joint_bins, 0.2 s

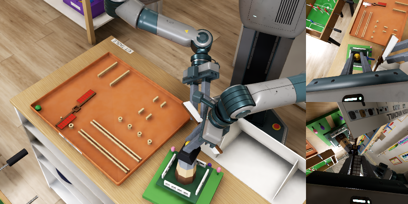R joints 90 47 -101 135 15 -69 -39, 657 -128 1084, 86 28 -42, 12 69 71, 36. L joints 91 0 -80 47 -82 79 144, 769 -123 1077, 5 -40 -91, -99 -13 0, 25. Torso joints 741. Base. Camera 1408 9 2042, -60 -24 -77, -38 93 1

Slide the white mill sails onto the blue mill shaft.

127 128 128 126 127 130 128 52 128 128 128 128 128 128 128 29 128 128 128 128
